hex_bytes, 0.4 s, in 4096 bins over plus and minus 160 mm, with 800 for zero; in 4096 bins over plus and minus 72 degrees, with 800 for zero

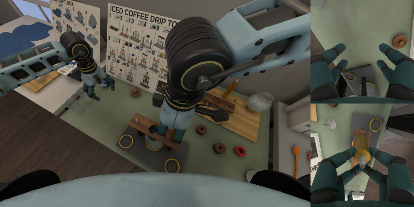R 46 317 125, 0 100 0, -30 0 -95, 18, tips 18 -16 130, 19 18 131, -19 4 127, -19 -6 127. L -239 443 341, 0 100 0, 71 0 71, 62, tips 19 39 131, 19 -39 131, -19 -39 131, -19 39 131. Base. Head 0 58. Camera 1334, 0 85 53, 100 0 0

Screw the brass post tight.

80081580680080078CF8A800800800800800800800800800800800800800800800800800800712800800800800800800800800800800800800800800800800800
